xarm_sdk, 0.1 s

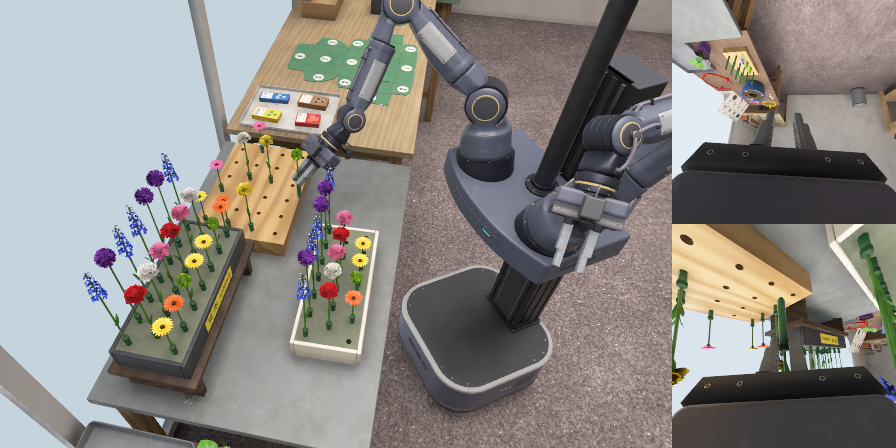R 573 -291 938, 78 18 -60, -23 97 -1, 13. L 301 370 1234, 51 51 -69, -71 71 0, 26. Base. Camera 866 693 1914, -25 -61 -75, -93 38 1
right.set_servo_cartesian([573.3, -291.4, 938.0, -179.3, 53.0, -166.3])
right.set_gripper_position(101)
left.set_servo_cartesian([301.5, 369.9, 1234.0, 179.7, 46.2, -135.3])
left.set_gripper_position(201)
base.move(0.0, 0.0, 0.0)

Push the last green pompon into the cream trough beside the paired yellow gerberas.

right.set_servo_cartesian([523.4, -262.6, 931.9, -179.8, 53.2, -159.1])
right.set_gripper_position(97)
left.set_servo_cartesian([301.2, 369.8, 1234.1, 179.8, 46.2, -135.3])
